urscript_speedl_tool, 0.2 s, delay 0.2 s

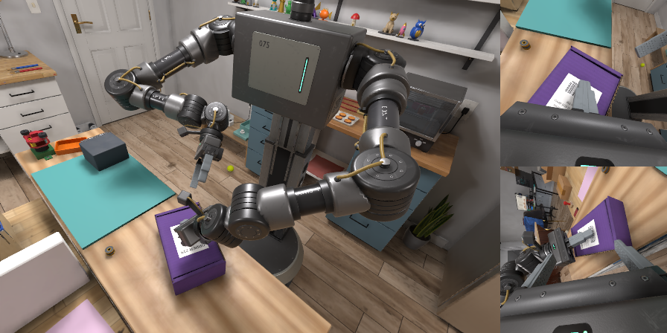R -103 470 496, -16 54 -83, -32 76 56, 110. L -125 548 405, -53 68 50, 69 0 73, 0. Base. Camera 1510, 6 63 77, 100 -9 0

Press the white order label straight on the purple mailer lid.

speedl(in_tool([0.000, 0.000, -0.002, 0.00, 0.00, 0.00]), a=5) # right
rq_move(0) # right
speedl(in_tool([0.000, 0.000, 0.000, 0.00, 0.00, 0.00]), a=5) # left
rq_move(255) # left
set_base([0.000, 0.000, 0.00])
